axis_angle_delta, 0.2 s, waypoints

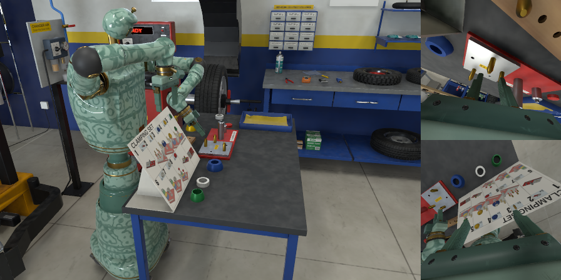R 379 -220 340, 0 0 -100, -26 -97 0, 95. L 438 83 101, 61 7 -79, -27 96 -12, 34. Base. Camera 817 -1325 723, -21 88 -41, 97 23 -1

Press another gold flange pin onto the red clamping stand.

right position: 0.0 0.0 0.0
left position: -0.8 0.4 0.4; rotation: -0.41 0.43 0.80 15.6
base: 0.0 0.0 0.0
